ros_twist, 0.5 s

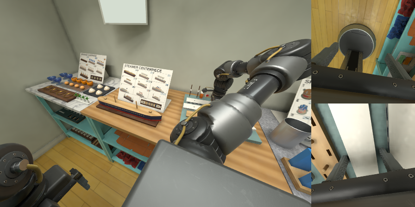R -4 -756 34, 0 0 -100, 16 -99 0, 75. L 316 -21 127, 0 0 -100, 0 -100 0, 110. Base. Head -63 35. Camera 90 -79 490, 37 -73 -58, -89 -45 0

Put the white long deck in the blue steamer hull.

right_twist: {linear: {x: 0.000, y: -0.001, z: 0.007}, angular: {x: 0.00, y: 0.00, z: 0.00}}
right_gripper: {position: 0.047}
left_twist: {linear: {x: 0.000, y: 0.000, z: 0.000}, angular: {x: 0.00, y: 0.00, z: 0.00}}
left_gripper: {position: 0.110}
cmd_vel: {linear: {x: 0.000, y: 0.000}, angular: {z: 0.000}}
head: {pan: 0.00, tilt: 0.00}
